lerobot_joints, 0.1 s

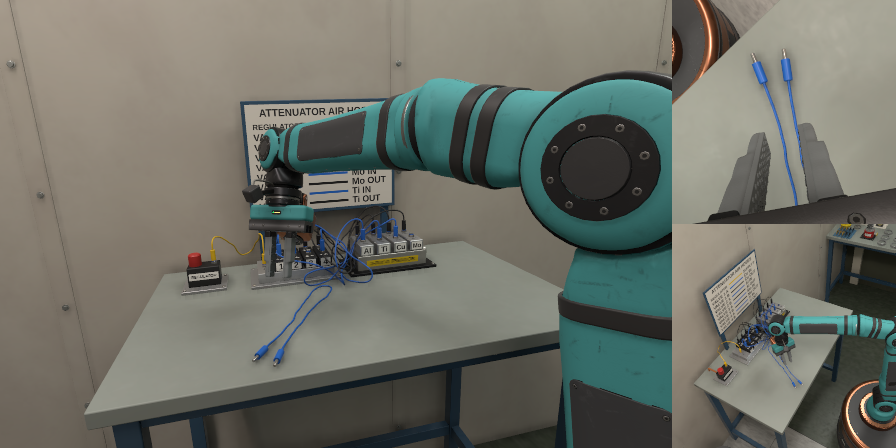R joints -18 2 93 14 96 51, 593 227 133, -26 17 -95, 55 84 0, 24. Camera -80 308 380, 93 -27 -24, -29 -96 -4
{"j1.pos": -17.8, "j2.pos": 2.1, "j3.pos": 93.0, "j4.pos": 14.0, "j5.pos": 96.2, "j6.pos": 51.1, "grip.pos": 22}

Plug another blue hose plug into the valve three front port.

{"j1.pos": -20.4, "j2.pos": 2.0, "j3.pos": 95.7, "j4.pos": 19.6, "j5.pos": 96.2, "j6.pos": 54.9, "grip.pos": 22}
